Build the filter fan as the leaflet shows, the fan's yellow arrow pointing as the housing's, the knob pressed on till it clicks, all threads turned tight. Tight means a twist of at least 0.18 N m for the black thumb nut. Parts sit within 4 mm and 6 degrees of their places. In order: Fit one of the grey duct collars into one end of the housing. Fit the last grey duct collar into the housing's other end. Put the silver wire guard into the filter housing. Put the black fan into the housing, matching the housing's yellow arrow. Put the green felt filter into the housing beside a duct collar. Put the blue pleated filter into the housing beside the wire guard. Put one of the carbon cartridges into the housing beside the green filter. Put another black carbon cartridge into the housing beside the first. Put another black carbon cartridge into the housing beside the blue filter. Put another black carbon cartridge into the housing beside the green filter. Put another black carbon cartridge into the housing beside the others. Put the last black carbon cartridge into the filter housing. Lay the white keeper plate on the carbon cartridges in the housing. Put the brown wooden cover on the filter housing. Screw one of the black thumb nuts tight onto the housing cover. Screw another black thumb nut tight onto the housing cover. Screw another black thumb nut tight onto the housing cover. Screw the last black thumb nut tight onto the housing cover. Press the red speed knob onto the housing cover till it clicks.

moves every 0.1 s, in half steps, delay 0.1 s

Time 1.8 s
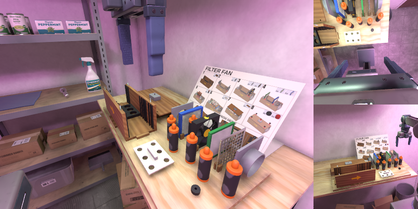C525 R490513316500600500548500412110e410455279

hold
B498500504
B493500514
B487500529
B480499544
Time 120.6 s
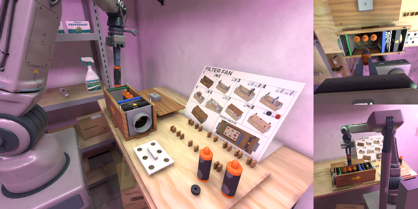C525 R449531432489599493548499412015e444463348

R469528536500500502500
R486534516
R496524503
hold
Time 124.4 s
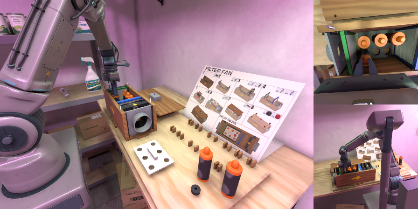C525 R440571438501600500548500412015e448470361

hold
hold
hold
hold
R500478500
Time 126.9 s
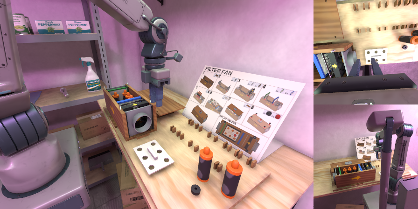C525 R498556366500600500548500412032e434458321

R572500411e534518456
R574500411
R574500411
R572500411
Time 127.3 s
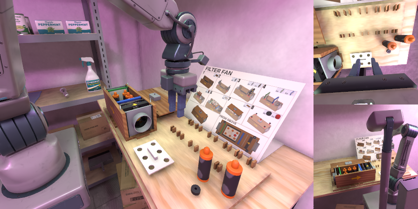C525 R514556347500600500548500412032e441462311

R570502414
R560512425e540532459
R550524440
R531538464
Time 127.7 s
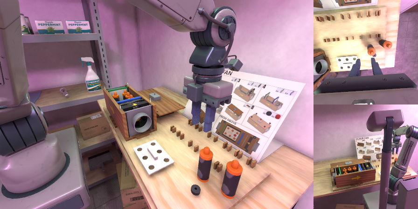C525 R528557330499600500548500412032e449468303

R514542484
R503528496
hold
hold
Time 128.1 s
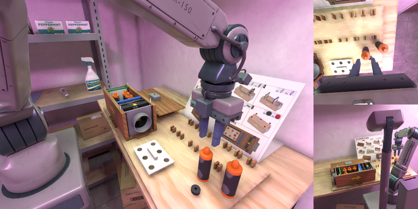C525 R531564326500600499548500412032e454472299

hold
hold
R500500500
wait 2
R498512500
R498526498
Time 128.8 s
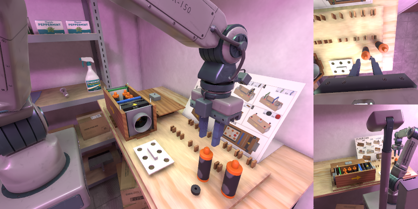C525 R530564326500600499548499412032e454472299

R498534498
R498536500
R500534500
R500528500
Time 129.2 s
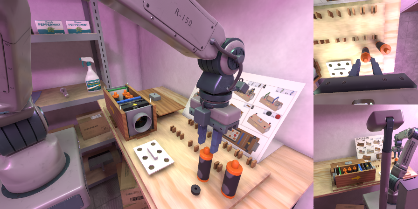C525 R530570326500600499548499412032e456474299

R500516500
hold
hold
R500500500502500500468
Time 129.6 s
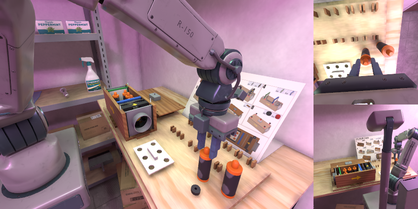C525 R530574326500600499548499412032e458475298

hold
hold
hold
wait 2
R500478500
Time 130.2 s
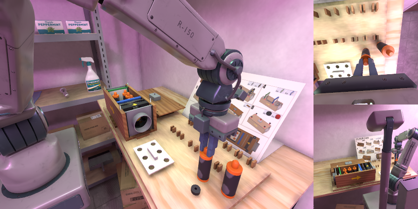C525 R530574326500600500548500412015e458475298

R500452500e482486502
R500420500e471478506
R500400500e464474511
R500388500e463474517
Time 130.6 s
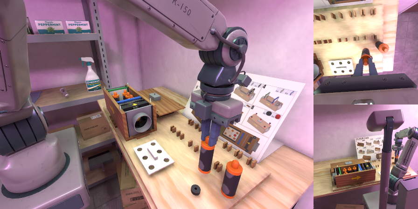C525 R530562326500600500548500412015e454472299

R498386500e467476518
R493392507e469476520
R485404520e471476524
R468428540498500502500e468476532
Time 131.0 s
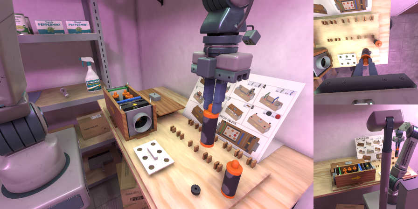C525 R529539327500600500548500412015e447467302

R452452560e463476537
R438478577497500504500e458474543
R432492586e458474545
R429500592499500504500e460478545
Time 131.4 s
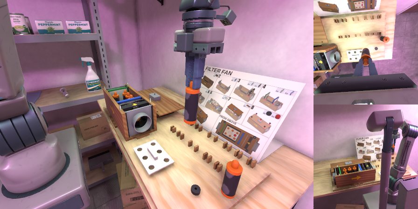C525 R519530340498600499548500412015e439461310

R428500589497500504500e460482545
R428500589497500504500
R428500589499500504500
R428500589499500504500
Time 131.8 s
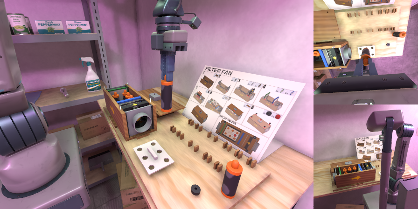C525 R503530360496600497548499412015e430457320

R430498590499500504500
R430498590497500504500
R430500590e494498517
R428500589499500504500
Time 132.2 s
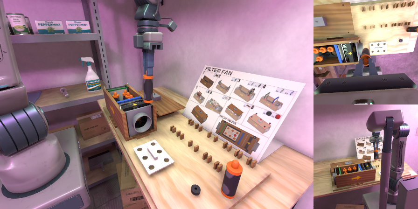C525 R488530379494600496548499412015e424455328

R428500587499500504500
R430498590499500504500
R429498592499500504500
R430500590499500504500
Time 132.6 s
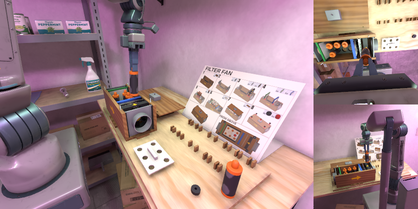C525 R473530398492600495548499412015e426456330

R430500588499500504500e553516527
R430500590499500504500e556518538
R432500588499500504500e550520549
R437506579e540522552
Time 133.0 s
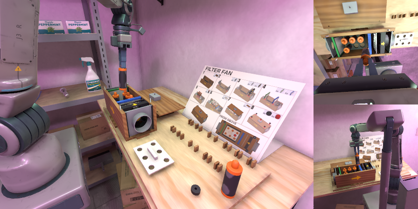C525 R458530417489599493548499412015e437459336

R447516564500500502500
R469528538
R485534518
R495524505
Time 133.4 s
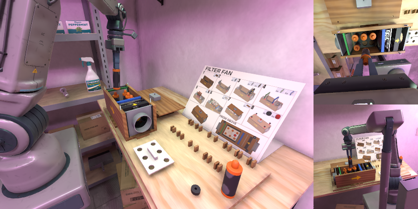C525 R449535428488599493548499412015e443463346

R498508502
hold
hold
hold
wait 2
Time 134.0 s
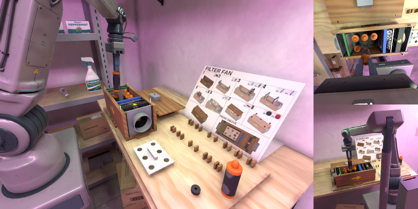C525 R449537429488599493548499412015e444464347

R500516498
R498538498
R498562498
R500580500
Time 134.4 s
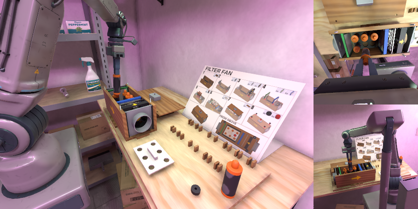C525 R449542429488599493548499412015e445464347

R500588500e534520517
R500586500e536522519
R500570500e526518516
R498552500e516514514
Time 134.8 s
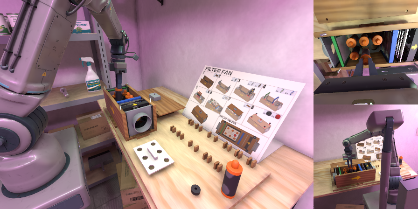C525 R449560428488599493548499412015e451468351

R500534500
R502522500
R504514501
R506508501502500498500
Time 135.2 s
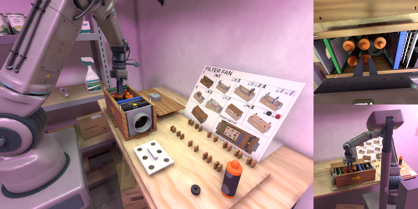C525 R449567429488599493548499412015e454470354

R498506498505500493500
R487506492508500485500
R483510492511500481500
R485516492508500485500
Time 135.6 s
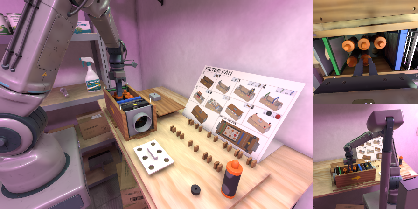C525 R448569428496600497548500412015e451468353

R491522495
R497528496
R498528498
R498524498
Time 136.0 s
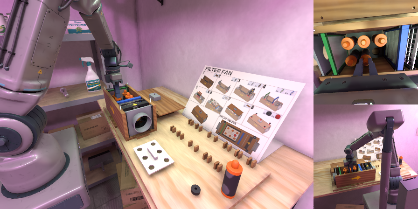C525 R446571427501600501548500412015e446466352

hold
hold
R500510498
R500500498
hold
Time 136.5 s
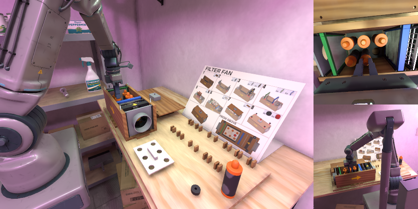C525 R446571427501600500548500412015e446466353

hold
R498500498498500500517
hold
hold
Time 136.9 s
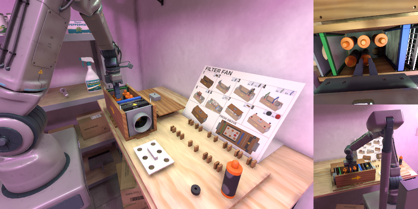C525 R446571427501600500548499412029e446466353

hold
hold
hold
R500478500
R502456500e489488478
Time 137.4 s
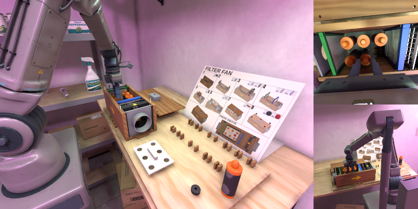C525 R446571427501600499548499412032e446466353

R507436493e480482467
R514432484
R531448464
R548472444
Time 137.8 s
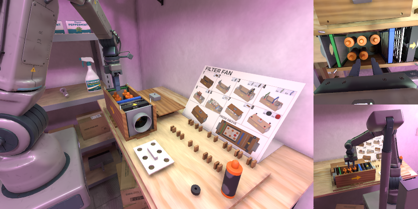C525 R448558425501600500548499412032e442462347

R564490428
R571496419e474486450
R573500417
R574500415
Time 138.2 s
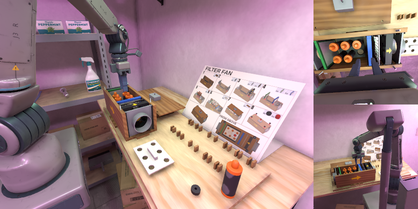C525 R461556409500600500548500412032e435458336

R574500415
R574500415
R574500415500500500500
R576500415e508504469
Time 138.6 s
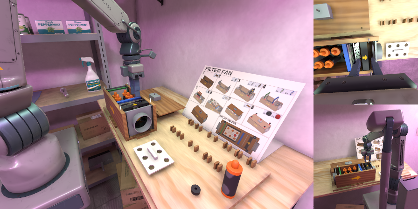C525 R477556391500600500548500412032e430456329

R573500417
R574500415
R574500415
R573500417
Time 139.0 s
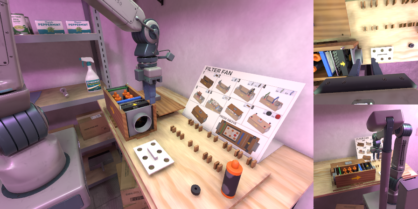C525 R492556373500600500548500412032e432457323

R574500415e536516456
R574500415
R573500417
R573500417
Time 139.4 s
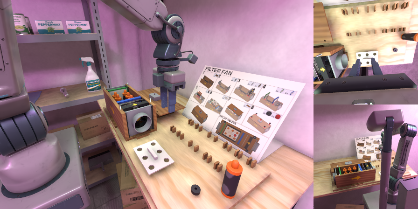C525 R508556355500600500548500412032e439460314

R573500417
R574500415e542532455
R573500417e542536453
R574502415
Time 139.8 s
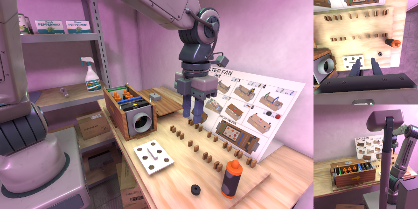C525 R524556337500600500548500412032e447466305

R574500415
R571502419
R559514431
R547528446498500500500
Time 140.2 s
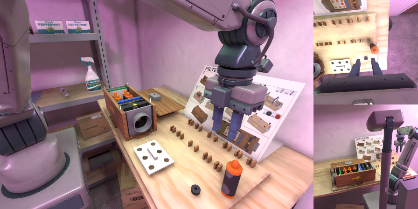C525 R539556320500600500548500412032e456474297

R528538467e529532480
R514540486
R503526496
R500510500500500500500
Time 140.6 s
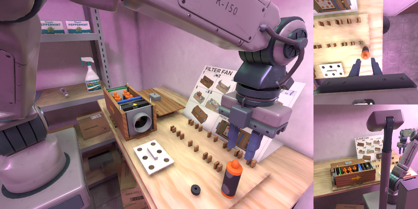C525 R544564313499600499548500412032e462481293

hold
R500500500
hold
hold
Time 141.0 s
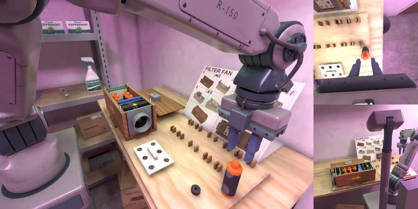C525 R544564313499600499548500412032e463481293

hold
hold
R498510500
R496524501500500498500
R496534501
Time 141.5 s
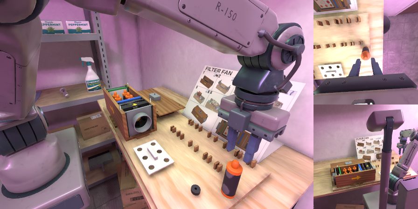C525 R544566313499600499548500412032e463481293

R498534500
R500532500
R502528500
R500516500
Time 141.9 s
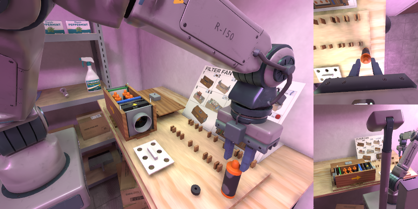C525 R543573314500600500548500412032e464483292

hold
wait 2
R500500500
R500500500500500500468
hold
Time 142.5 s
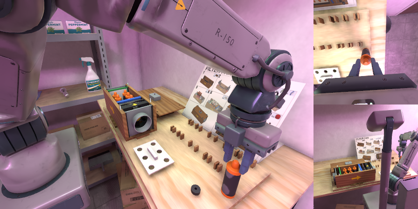C525 R543574314500600500548500412032e465483292

hold
hold
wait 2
R500480500
R500456500
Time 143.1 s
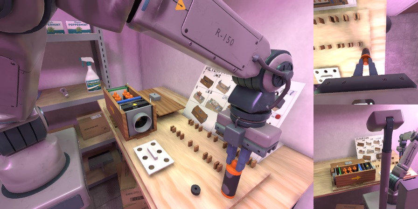C525 R543574314500600500548500412015e465483292

R500424500e481480506
R500402500
R500390500
R498390502
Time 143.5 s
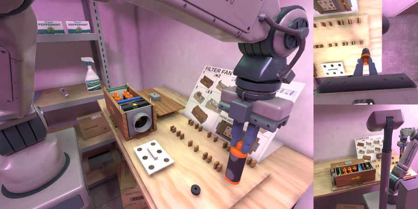C525 R544557313500600500548500412015e461479293

R495394507
R488402517e482480518
R471424535500500502500
R455448551
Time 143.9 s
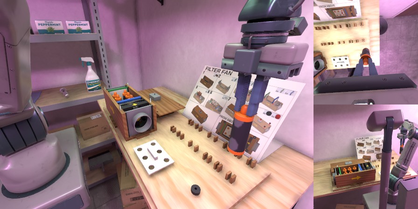C525 R542535316500600500548500412015e456474298

R441472569497500504500
R431490580
R428500585499500504500
R426500585499500504500e455470534
